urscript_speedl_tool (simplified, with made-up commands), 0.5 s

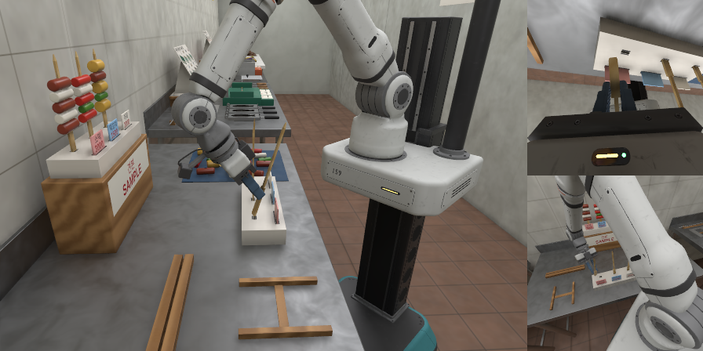R -11 332 687, 52 82 23, -41 0 91, 15. Base. Camera 451, 1 39 92, 100 -1 0

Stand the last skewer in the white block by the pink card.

speedl(in_tool([-0.009, 0.036, -0.008, 0.35, -0.47, 0.37]), a=5)
rq_move(255)
set_base([0.000, 0.000, 0.000])
